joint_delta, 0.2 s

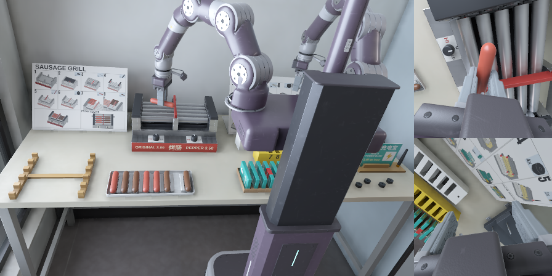R joints 0 32 20 88 0 39 -59, 494 -185 1101, 1 0 -100, 87 -50 1, 94. L joints 36 37 39 69 2 33 30, 431 450 1015, 4 1 -100, 93 -37 4, 21. Torso joints 885. Base. Camera -786 457 1610, 83 -16 -53, -12 -99 10

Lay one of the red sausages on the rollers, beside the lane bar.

R500500500500500501500500 L479589436404502564621496
